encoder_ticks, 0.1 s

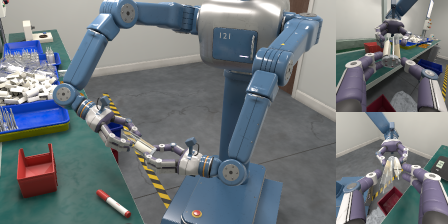R joints 110 21 64 54 -81 -47, 620 -188 142, 0 91 -42, 100 0 0, 44, tips 0 -31 145, 12 30 147, -12 30 146. L joints 90 -11 51 99 -83 -52, 621 -118 112, 0 -100 0, -100 0 0, 35, tips 0 26 145, 12 -27 147, -12 -25 147. Torso joints 670. Camera 1336 231 668, -81 -34 -47, -39 92 0
3300,2287,2779,2660,1131,1515,44,0,-31,145,12,30,147,-12,30,146,3070,1918,2624,3171,1105,1454,35,0,26,145,12,-27,147,-12,-25,147,670

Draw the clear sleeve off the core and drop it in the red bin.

3310,2317,2771,2630,1112,1523,39,0,-29,145,12,28,146,-12,28,146,3070,1918,2624,3171,1105,1454,20,0,19,144,12,-21,146,-12,-21,146,670
